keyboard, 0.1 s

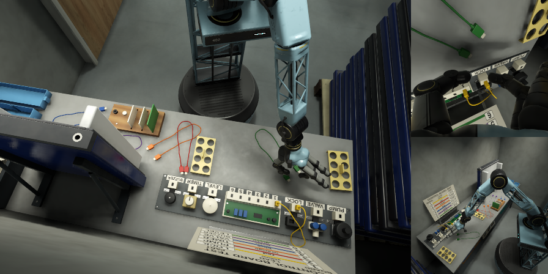R 349 1052 235, 23 87 -44, 87 -39 -30, 34, tips 0 -30 158, 30 125 157, 0 28 160, -30 125 157. Base. Camera 1140, -3 93 37, 100 3 0

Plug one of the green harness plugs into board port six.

> a1 f2 w2 k1 q6 j2
